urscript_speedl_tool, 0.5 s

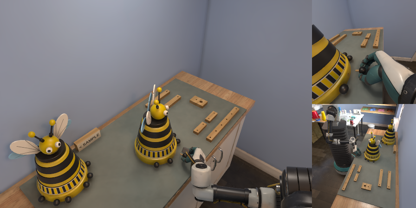R 133 885 693, -48 71 51, 68 -6 73, 20, tips 15 30 124, 24 64 125, 6 65 125, -10 43 56, -22 42 51. Base. Camera 928, -1 63 77, 100 1 0

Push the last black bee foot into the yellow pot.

speedl(in_tool([0.008, -0.021, 0.016, 0.03, 0.06, 0.07]), a=5)
rq_move(241)
set_thumb([0.000, 0.000, 0.000])
set_index([0.000, 0.000, 0.000])
set_middle([0.000, 0.000, 0.000])
set_ring([0.000, 0.000, 0.000])
set_little([0.000, 0.000, 0.000])
set_base([0.000, 0.000, 0.000])
